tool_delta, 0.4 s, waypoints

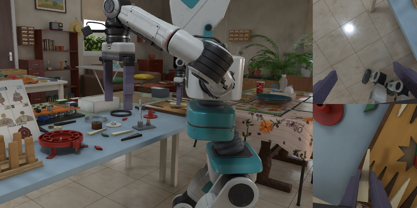R 155 343 1770, 0 100 0, 34 1 94, 21. L -108 155 796, 0 100 0, -51 0 86, 128. Base. Camera 427, 1 20 98, 100 -3 0

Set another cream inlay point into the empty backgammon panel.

R453538539499500533491 L500500500 B500500500
